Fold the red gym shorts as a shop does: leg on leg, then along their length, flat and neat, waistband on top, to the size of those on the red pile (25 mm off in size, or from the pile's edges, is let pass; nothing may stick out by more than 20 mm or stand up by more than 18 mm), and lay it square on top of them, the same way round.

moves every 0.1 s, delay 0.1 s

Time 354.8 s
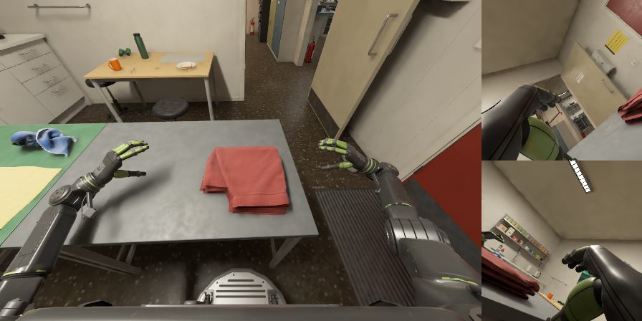C549 R581617348414541531461409514096t515489623i521604624m504605625r487605622l472603603e600602270 L412610340562545564468589468096t515512623i521394624m504393626r487393621l472399604e387609231 E500548

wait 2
Lt505497501i500497499
Lt533476502i502488494m500492499r500497499
Lt557446489i504473484m500481495r499488496l498497498
Lt553420469i505468477m500467487r497473486l494488492
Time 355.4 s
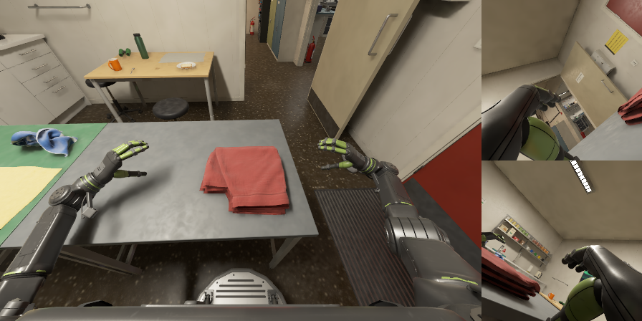C549 R580616348414541530461409514096t515489623i521604624m504605625r487605622l472603603e600602271 L412610340562545564468589468096t525507625i521391623m504392625r487392621l472399604e387609231 E500548

Lt516412453i504475480m500464480r496473484l490483487
Lt486434462i502488489m500474482r496478483l489479481
Lt479464478i501495494m500487489r498487488l493488487
Li501495494m500495495
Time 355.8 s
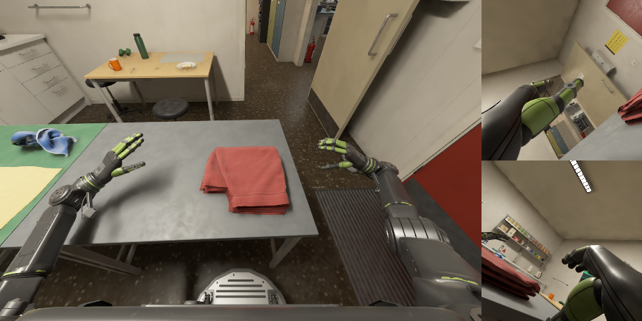C549 R580616348414541530461409514096t515489623i521604624m504605625r487605622l472603603e600602271 L412610340562545564468589468039t572410583i526362603m504351607r483363605l464384594e387609231 E500548

Lt492496499l499499498
L503499498499501501500t496498499r500499499l500499498
L508499497498503503500l500499499
L515499496496506506500i500497496e496496502
